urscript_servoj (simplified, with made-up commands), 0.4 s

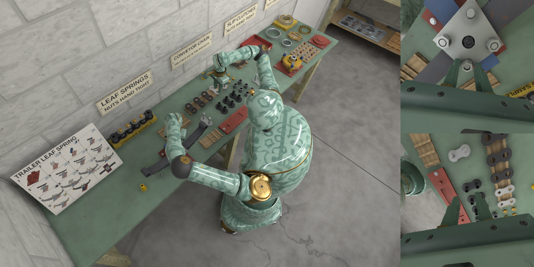R joints 127 74 -92 126 156 -130 49, 382 -326 244, 0 0 -100, 79 -62 0, 31. L joints 119 8 -113 83 -95 86 -42, 526 13 122, -1 -1 -100, 100 9 -1, 29. Torso joints 249. Base. Camera 225 606 1268, 14 -51 -85, -96 -27 0
right: servoj([2.2134, 1.2960, -1.6009, 2.1960, 2.7274, -2.2771, 0.8599])
right: rq_move(184)
left: servoj([2.0686, 0.1474, -1.9729, 1.4400, -1.6523, 1.5069, -0.7408])
left: rq_move(188)
set_torso([0.249])
set_base([0.000, 0.000, 0.0000])

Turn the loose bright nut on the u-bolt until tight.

right: servoj([2.2166, 1.2962, -1.6006, 2.1956, 2.7316, -2.2801, 0.8619])
left: servoj([2.0664, 0.1518, -1.9631, 1.4478, -1.6653, 1.5102, 0.2274])
set_base([0.000, 0.000, 0.0001])
